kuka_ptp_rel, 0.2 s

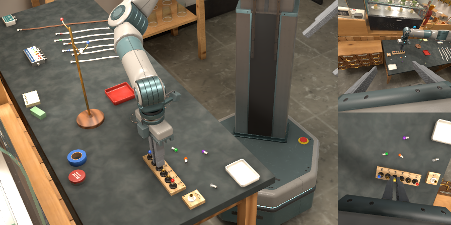R joints 58 22 -62 62 -123 89 75, 726 -209 847, 0 0 -100, 67 74 0, 10. L joints 52 44 -21 109 -90 89 2, 624 215 1207, 28 -68 -68, -77 -58 26, 128. Torso joints 818. Camera 1711 185 1898, -73 -26 -64, -27 96 -8

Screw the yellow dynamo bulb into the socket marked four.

R: PTP_REL {A1 -1.19, A2 -0.85, A3 3.27, A4 -0.44, A5 -2.27, A6 1.47, A7 22.76}
R: GRIP(8.7)
